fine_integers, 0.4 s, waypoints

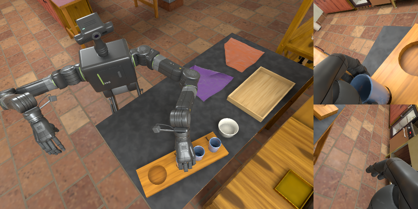R 439 -295 177, 0 0 -100, 97 25 0, 96, tips 15 -12 123, 21 106 124, 4 106 125, -13 107 122, -28 104 102. L 679 225 94, 0 0 -100, -99 17 0, 45, tips 15 -17 124, 22 -76 125, 4 -78 125, -12 -72 121, -28 -74 109. Base. Camera 911 131 892, -58 8 -81, 27 96 -10
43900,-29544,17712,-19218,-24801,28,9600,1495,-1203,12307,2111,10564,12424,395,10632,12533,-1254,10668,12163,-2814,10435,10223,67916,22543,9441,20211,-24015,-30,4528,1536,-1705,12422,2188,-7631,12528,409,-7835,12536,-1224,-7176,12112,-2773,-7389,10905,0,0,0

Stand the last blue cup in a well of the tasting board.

43905,-29548,17706,-19219,-24807,24,9600,1492,-1200,12307,2113,10562,12425,393,10631,12533,-1256,10666,12164,-2815,10434,10224,67825,22551,8348,20214,-24014,-28,3037,1641,-3623,12017,2128,-6572,12337,392,-6974,12344,-1227,-7169,12115,-2766,-7374,10904,2,-3,1
